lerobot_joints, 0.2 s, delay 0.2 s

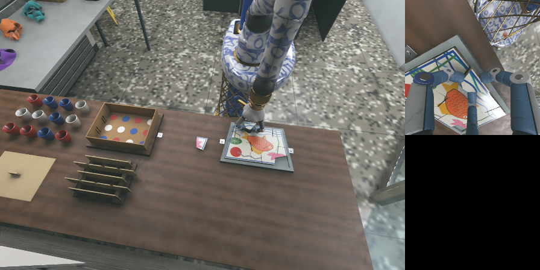R joints -10 36 -4 138 18 6 -127, 355 27 29, 0 -1 -100, -43 90 -1, 30, tips 0 -24 132, 19 11 132, -20 11 132. Torso joints 588. Base. Camera 873 -97 753, -52 -8 -85, -15 99 0
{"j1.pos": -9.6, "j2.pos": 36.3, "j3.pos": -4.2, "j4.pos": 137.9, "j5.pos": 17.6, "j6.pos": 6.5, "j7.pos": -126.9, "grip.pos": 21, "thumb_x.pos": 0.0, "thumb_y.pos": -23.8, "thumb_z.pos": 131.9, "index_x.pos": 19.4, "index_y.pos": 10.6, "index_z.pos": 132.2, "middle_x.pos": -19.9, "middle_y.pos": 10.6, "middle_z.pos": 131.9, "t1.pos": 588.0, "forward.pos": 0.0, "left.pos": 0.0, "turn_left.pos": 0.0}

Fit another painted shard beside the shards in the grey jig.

{"j1.pos": -9.2, "j2.pos": 37.2, "j3.pos": -4.1, "j4.pos": 136.9, "j5.pos": 17.4, "j6.pos": 6.5, "j7.pos": -127.0, "grip.pos": 10, "thumb_x.pos": 0.0, "thumb_y.pos": -17.7, "thumb_z.pos": 128.8, "index_x.pos": 11.3, "index_y.pos": 5.6, "index_z.pos": 127.9, "middle_x.pos": -12.6, "middle_y.pos": 5.7, "middle_z.pos": 127.5, "t1.pos": 588.1, "forward.pos": 0.2, "left.pos": 0.0, "turn_left.pos": 0.0}
